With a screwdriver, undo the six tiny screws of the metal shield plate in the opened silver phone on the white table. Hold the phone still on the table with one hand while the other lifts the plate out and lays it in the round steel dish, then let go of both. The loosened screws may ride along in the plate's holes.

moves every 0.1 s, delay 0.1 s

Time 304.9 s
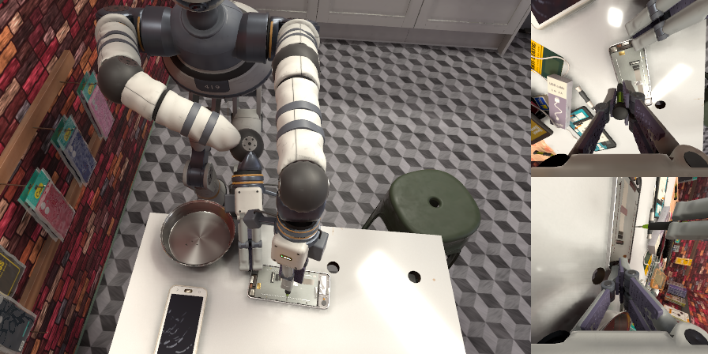C554 R495680328504555417503417445000e433626397 L513664313498599483530516594010e516613390

L501504499502442509500
L501504500501442508500
L501504500501442508500
L501504500502442509500
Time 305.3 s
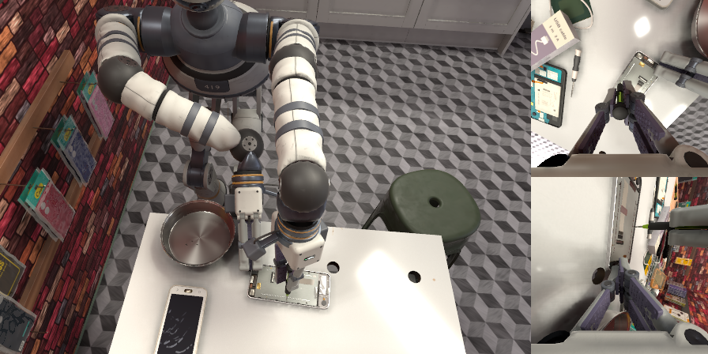C554 R495680328504555417503417445000e433626397 L513664313499599483451514586010e514613390

L501504500502445509500
L501501500501464505500
L500499500501488501500
L500499500500519496500
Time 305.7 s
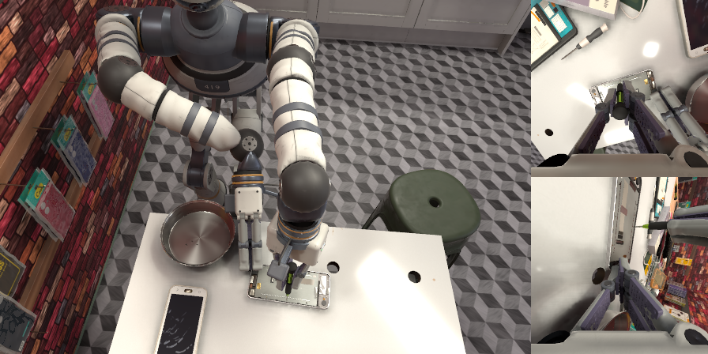C554 R495680328505555417503417445000e433626397 L514664313499599484409506541010e513614390

L500499499500543493500
R500503500 L499499499500554492500
L500501499500556492500
L499501500499557491500
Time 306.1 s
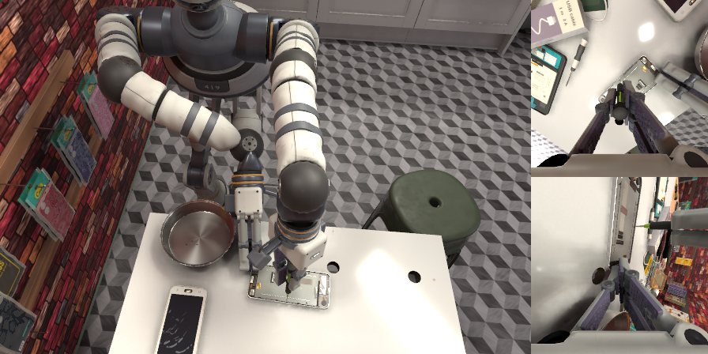C554 R495680328504556417504417445000e433626397 L513663313499599485448512585010e515615389

L499500500499558491500
R500504500 L499500500499557491500
L500501499500556491500
L500500500500557491500
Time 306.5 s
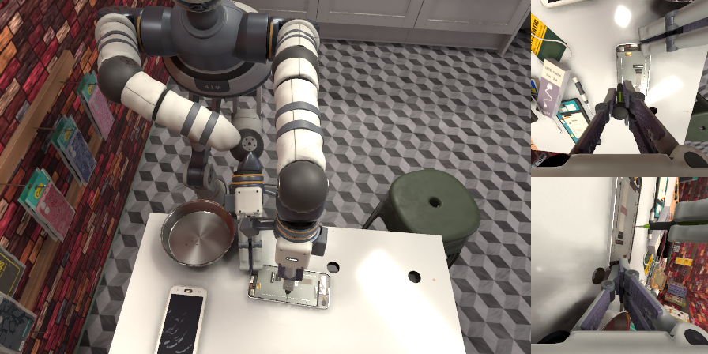C554 R495680328504556417504417445000e433626397 L513663313499599484528516595010e515613390

L500500500500557491500
L500500500499557491500
L500501500499556491500
L500501500500556491500
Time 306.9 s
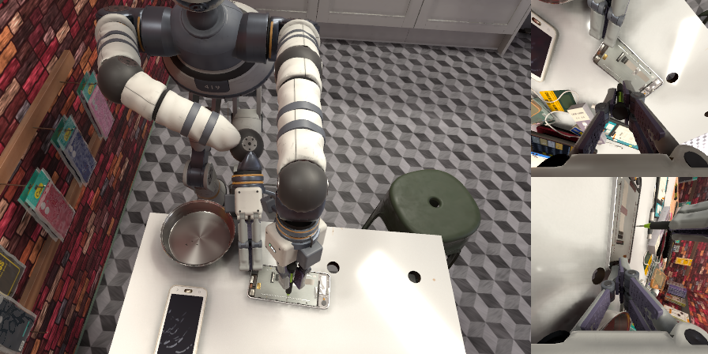C554 R495680328505555417504417445000e433626397 L513663313499599484589508544010e516613389

L500500501500557491500
L500500501500557491500
R500503500 L500500500499558491500
L500501500499556491500
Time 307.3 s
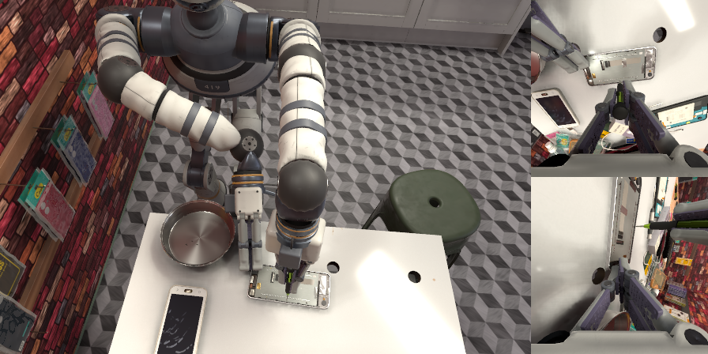C554 R495680328505555417504417445000e433626397 L513663314499599484594495465010e518612390

L500500500499557491500
L501500500500557491500
R500504500 L501500500500557491500
L500501500500557491500
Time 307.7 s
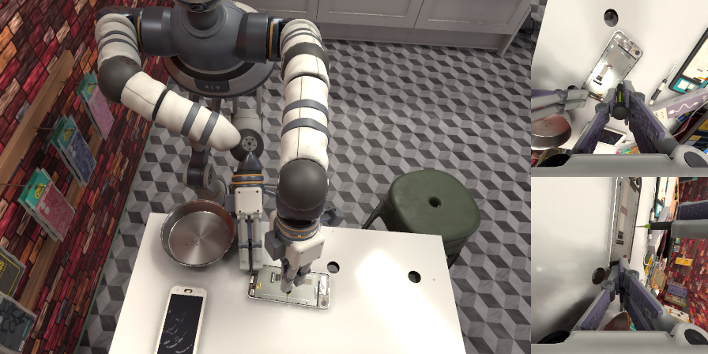C554 R495680328504556417504417445000e433626397 L513663314499599485538486409010e519612390

L500500499499557491500
L501501499499557491500
L501500499499557491500
R500503500 L500500499499557491500
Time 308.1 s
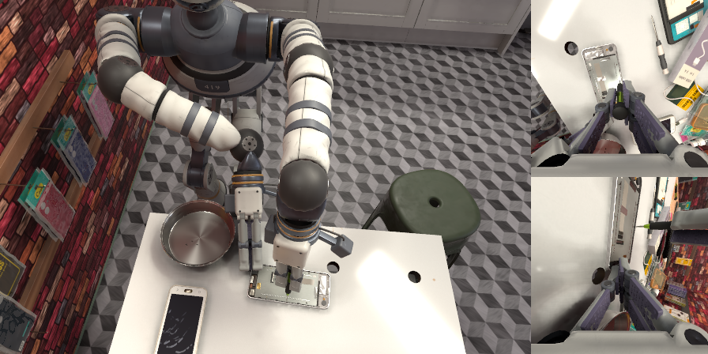C554 R495680328505555417504417445000e433626397 L514663314499599484458485410010e521612390

L500501499500557491500
L500501499500557491500
L501501499500553492500
L500502499499534495500
